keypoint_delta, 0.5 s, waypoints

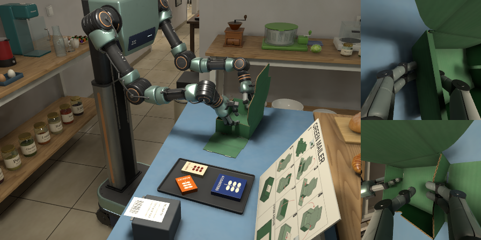R 223 652 1193, 59 71 39, -24 61 -75, 20, tips 0 -19 146, 12 18 147, -12 18 146. L 330 702 1353, 17 80 -57, -60 -38 -70, 20, tips 0 22 145, 12 -15 146, -12 -15 145. Base. Camera 734, -1 48 88, 100 3 0

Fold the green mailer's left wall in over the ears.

R499507500501495509496507495t500500500i500514504m500506502 L500501501510505511488491485t500474487i500519492m500518493 B500500500
